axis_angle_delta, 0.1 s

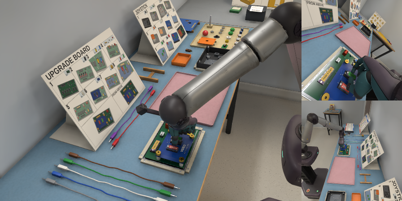R 483 181 41, 0 0 -100, 6 -100 0, 4, tips 18 33 106, 18 59 108, 7 45 63, -10 43 56, -22 42 51. Base. Camera 276 859 693, 33 -75 -57, -92 -39 -3

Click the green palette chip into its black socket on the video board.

position: 0.0 -0.1 -0.1; rotation: -0.06 0.05 -1.00 1.0; gripper: 0.0; thumb: 0.0 0.4 -0.3; index: 0.1 -0.6 -0.3; middle: 0.0 -0.1 0.0; ring: 0.0 0.0 0.0; little: 0.1 -0.1 0.1
base: 0.0 0.0 0.0
